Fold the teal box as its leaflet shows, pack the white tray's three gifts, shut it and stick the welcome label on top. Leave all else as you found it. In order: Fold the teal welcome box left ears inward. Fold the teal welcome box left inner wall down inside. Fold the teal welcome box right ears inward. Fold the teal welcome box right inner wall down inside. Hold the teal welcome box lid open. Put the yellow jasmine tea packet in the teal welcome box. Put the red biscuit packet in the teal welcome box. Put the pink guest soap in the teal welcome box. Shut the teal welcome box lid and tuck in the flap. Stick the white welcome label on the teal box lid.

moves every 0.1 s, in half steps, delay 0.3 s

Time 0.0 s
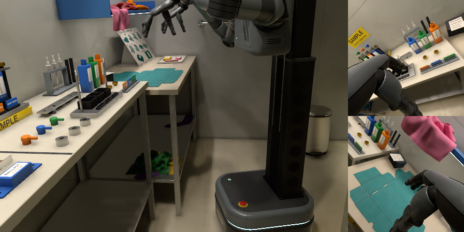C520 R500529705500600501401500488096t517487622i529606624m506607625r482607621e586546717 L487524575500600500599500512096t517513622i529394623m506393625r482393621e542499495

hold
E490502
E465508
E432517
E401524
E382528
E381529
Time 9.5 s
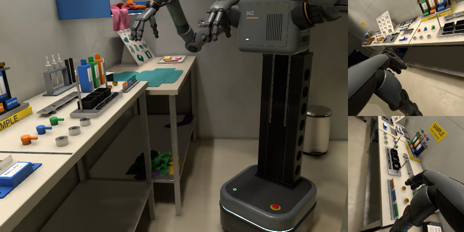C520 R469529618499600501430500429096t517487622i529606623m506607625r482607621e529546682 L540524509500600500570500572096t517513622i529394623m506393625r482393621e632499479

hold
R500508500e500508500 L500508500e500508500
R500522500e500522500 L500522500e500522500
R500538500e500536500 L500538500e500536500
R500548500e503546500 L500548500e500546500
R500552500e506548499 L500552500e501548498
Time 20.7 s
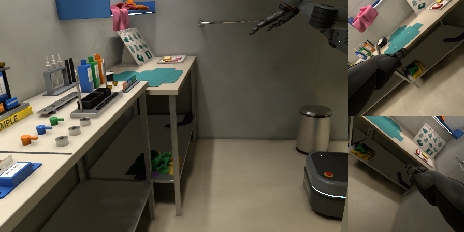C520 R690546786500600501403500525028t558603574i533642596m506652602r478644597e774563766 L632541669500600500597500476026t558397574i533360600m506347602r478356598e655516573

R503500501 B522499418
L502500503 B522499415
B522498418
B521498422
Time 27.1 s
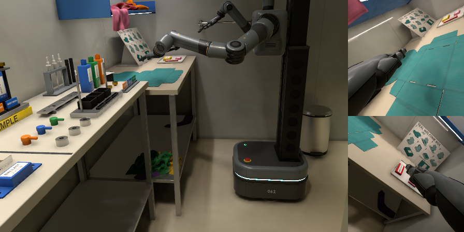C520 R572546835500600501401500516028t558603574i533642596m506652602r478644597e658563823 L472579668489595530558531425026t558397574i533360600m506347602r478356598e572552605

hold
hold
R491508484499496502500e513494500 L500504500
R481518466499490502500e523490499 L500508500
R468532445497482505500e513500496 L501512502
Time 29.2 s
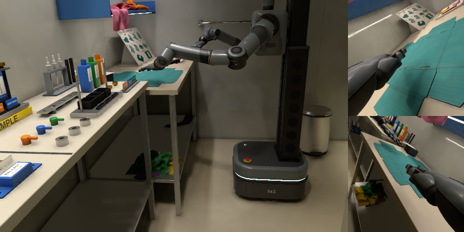C520 R533585769486597481417478449028t558603574i533642596m506653602r478644597e642574818 L471595666486594530557533425026t558397574i533360600m506347602r478356598e574559607

R450552419494474508500 L500522500
R460552433494480508500 L500528500
R471552453495486506500 L500536500
R484550476 L502540501
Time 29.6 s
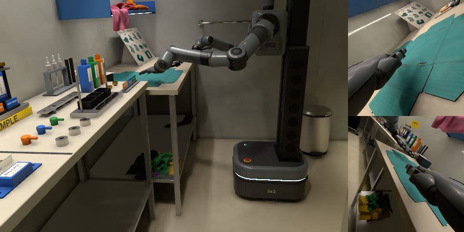C520 R522596750484595474431471434028t558603574i533642596m506652602r478644597e628579812 L471599666486594530557533425026t558397574i533360600m506347602r478356598e574560608

R494544494501498502500 L502540499
R500536500501500502500 L500534500
R501526502 L500524500
R501522502 L500522500498500499500i500498497r500499499
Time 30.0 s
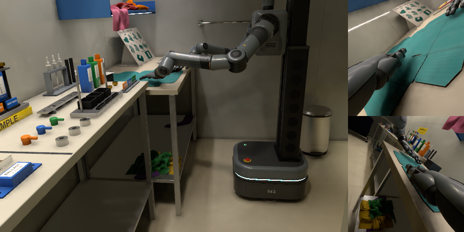C520 R517607741485594471438468429028t558603574i533642596m506652602r478644597e621583805 L471607666486594530557533425026t558397574i533360600m506347602r478356598e575563609

R498520501i500499501r500498502 L498522501m500501501
R498518501i500499502r500498503 Li500499498m500501501r500500499
Ri500499502 L500516500m500502502r500501501
Ri500499502 Li500500499m500503504
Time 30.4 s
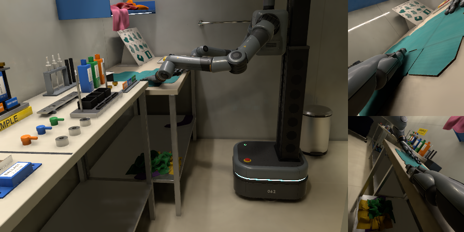C520 R517610741482594470439465429030t558603574i533643595m506656598r478647593e622584804 L471610666484594531557535425029t558397574i533357597m506345599r478354595e575565611

Rm500496505r501495506 Li500500499m500504505r500504504
R501512502i500498503r501495507 Li500503502
R508508506m500496506r501494508 L509510503i500501498r501505505
R520506511i500498502m500495506r501493508 L523508507m500504505r500503504
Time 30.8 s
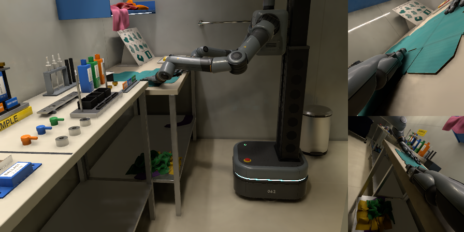C520 R517611741481593469439464429031t558603574i534644595m506656597r478648592e623584804 L471611666483593532557535425030t558397574i533356596m506345598r478353594e575565611

R539502517i500498502m500494507r501494507 L543504516i500501498m500505505r500502503
R558500526505498494500m500493508r501494507 L561502523496500495500i500501499m500505505r500504504e538494461
R573502532i500498502r501494507 L577502526496498495500i500500501m500505505r501505505
R580504536503498495500i500499500r501493507 L587506532m500505505r501504505
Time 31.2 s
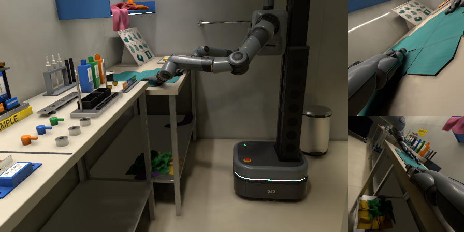C520 R519610743481593469439465429030t558603574i533643596m506655599r478647594e624584805 L474610667484594531557535426029t558397574i533357594m506345599r478354594e577565610

R583506537503498495500i500500499 L590508533497500497500i500500503m500505506r500502503
R582508535m500496504r501494506 L587508532i500502503m500505506r500503504
R577508533503498495500i500501499 L580508530i500500501r500504504
R570508531 L573508528498500494500
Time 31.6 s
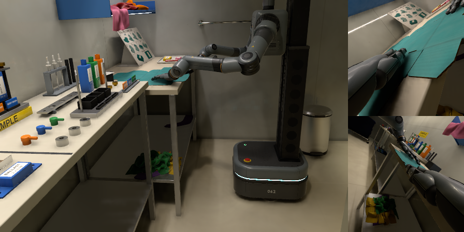C520 R535609749482593470440465428027t558603574i533641598m506652602r478644597e638582811 L490610673484594530558534426028t558397574i533357595m506347601r478356596e587565601

R553506523502498493500m500498502 L556508520
R536506516r501496505 L540504513496500495500r500504504
R519506509503498495500m500499501 L517488501492502496500r501504505
R508506506r500496504 L498468492489504497500m500504504
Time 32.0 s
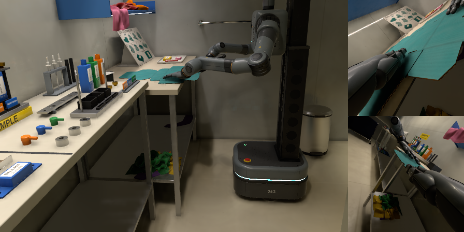C520 R550610756482594470440465428027t558603574i533642596m506651604r478643598e656576815 L506609679483594530559534427028t558397574i533357596m506347602r478356597e598565595

Rm500499501r500496504 L476452484486504496500
Rm500501499 L457446478488502495500m500499499r500498498
Rm500502498 L434458468494500494500m500496496r500496496
R500504500m500502497r500498502 L410472461500500492500m500496496r500496496
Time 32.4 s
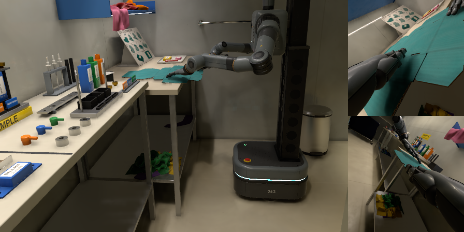C520 R554610757483594470441466427027t558603574i533642596m506650604r478643599e660573815 L509605679485595526558530424026t558397574i533357596m506351606r479360602e600564593

R500506500 L397482456503500491500
R500506500m500501499r500499501 L393490458505498490500
R500506500 L395502465504498493500r500500499
R500508500 L401516476503498495500
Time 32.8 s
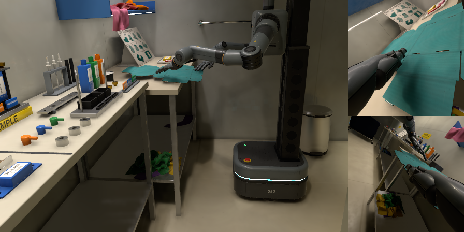C520 R554610757484594470441467427028t558603574i533642596m506652602r478643599e660573816 L493597671490597522559524423028t558397574i533357596m506348602r478356598e589558595

R500508500r500499501 L417536494501500498500
R500508500 L437546505499502498500
L463538507
R500504500 L482520503
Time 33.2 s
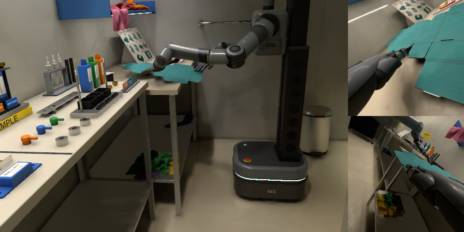C520 R554612757484594470440467427028t558603574i533642596m506653601r478644598e660573815 L471598665496597526561523424028t558397574i533357596m506347602r478356597e572557608

L494508500
hold
hold
L496504501
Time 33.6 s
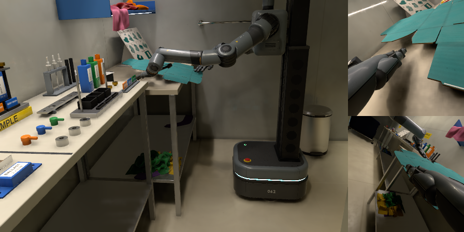C520 R554612757484594470440467427028t558603574i533642596m506653601r478644597e660574815 L463605666497597525560522423028t558397574i533357596m506347602r478356597e564557619

R500504500 L491508505501498502500
L482512516
R500504500 L475512527499502504500
L470506539500506506500
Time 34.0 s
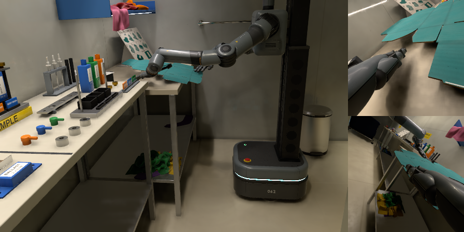C520 R554612757484594470440467427028t558603574i533642596m506653601r478644597e660574815 L463606666496597525561522424028t558397574i533357596m506347602r478356597e564557619

L470504545498508507500
R500496500 L472502544498510507500
R500486500 L474502539500508506500
R498470501 L483500526499504504500
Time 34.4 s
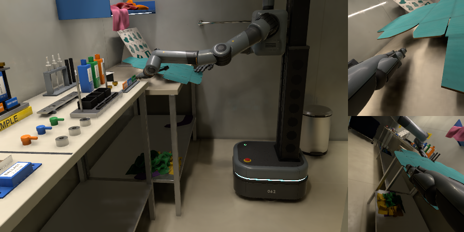C520 R554613757484594470440467427028t558603574i533642596m506653601r478644597e660574815 L457607673493596526558525422028t558397574i533357596m506347602r478356597e559557627

R493456498e487498506 L491500513499502503500
R472454490500498500500r500501500
R447464485500496500500r500501499
R416482480499494498500r500501499
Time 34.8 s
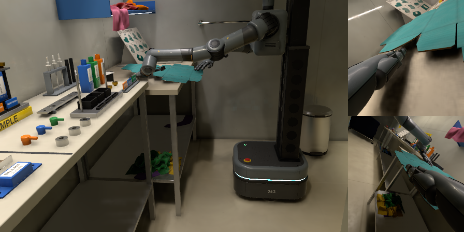C520 R554608758484594470440467427028t558603574i533642596m506653601r478643599e660573816 L452608680491596526553526419028t558397574i533357596m506347602r478356597e553552639

R396494474499494498500r500502498
R393502470500492500500r500503497
R403508471501494502500 L500500500
R428518476501494502500r500502497 L502498501500502500500
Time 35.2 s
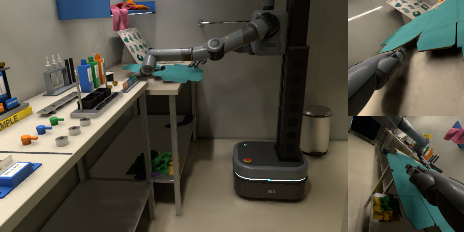C520 R540602754486594470442468425028t558603574i533642596m506653601r478642600e646575817 L452608680491596525553526419028t558397574i533357596m506347602r478356597e553552640

R453528483r500501499 L505498503501502502500
R476534491r500499500 L507498504501504504500
R492532494r500500499 L509498503500506506500
R505524496 L508494506500510508500
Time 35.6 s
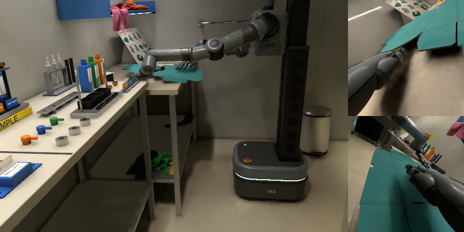C520 R521605748488595470446469422028t558603574i533642596m506653601r478645596e623577812 L452608680491596526552526419028t558397574i533357596m506347602r478356597e553552640

R513518496r500498502 L508492506503510510500
R513516496501502498500r500496505 L508476506510512512500
R512514498m500497504 L509458503516516512500
Ri500500501m500496505r501495507 L517440501519516509500
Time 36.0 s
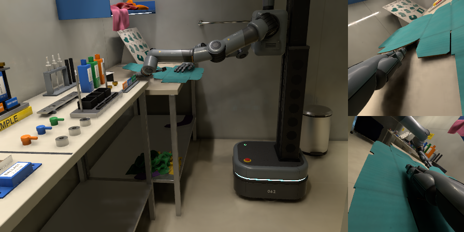C520 R520610747486594469447467422029t558603574i533643596m506655599r478647593e621579810 L454607681488596527547529416028t558397574i533358597m506347602r478356597e554554637

R506512500 L527430500519514507500
Ri500499502m500494507r501493509 L539430496512512505500e529510443
Rm500493508 L550434493507510502500i500498497e534506433
Rm500493508r501491510 L560440490504508501500
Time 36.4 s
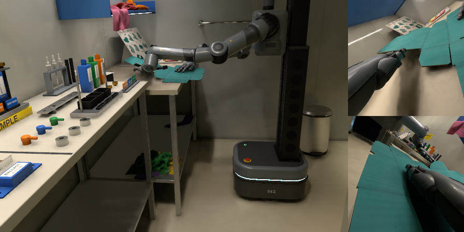C520 R521610747485594468446466423031t558603574i533644595m506656597r478648592e624580810 L457597682484591539535542416027t558397574i533359598m506347602r478356597e556555633

Ri500498502r501491510 L566450490502510499500i500497496
Rm500493508 L572460490502514499500
Ri500499501r501492508 L578470489502516499500
Rr501492509 L579486486500516500500
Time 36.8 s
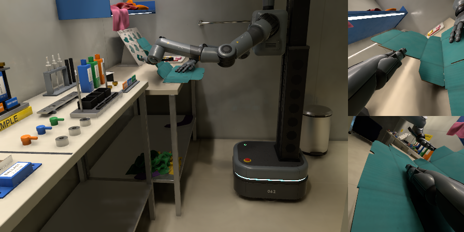C520 R521610746485594468446465423029t558603574i533643596m506654600r478646595e624580810 L468584680485589543529546416027t558397574i533359598m506347602r478356597e564557619

Rm500493507 L577502485500518500500
Ri500500499 L570522483502520499500
L564540483501520498500i500499499e537512476
Rr501492508 L554556484499518498500i500499499
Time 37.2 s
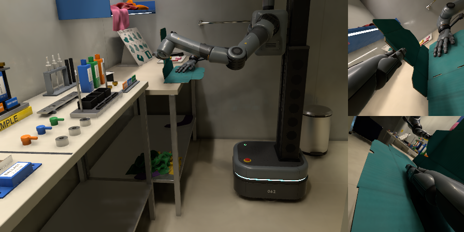C520 R521610746485593468447465423028t558603574i533642597m506653601r478645596e624580810 L486579677489589544519546413028t558397574i533357596m506347602r478356597e573559608

L542564487499518498500i500499499
Rr501492508 L529554491500514500500
L513536496498508501500
Rm500494507 L492508500497502499500i500501502
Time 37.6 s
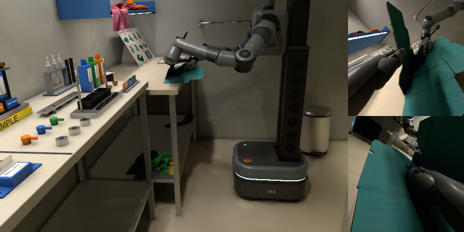C520 R521610746484593468447465423028t558603574i533642596m506653601r478645597e624580810 L499588674496589546508546412029t558397574i534355593m506347602r478356597e582562603

L472484504497496499500i500502503
L452472508498488501500i499503504
Rm500494506 L438470511498484501500i499503504
L430476511498484501500i499503504
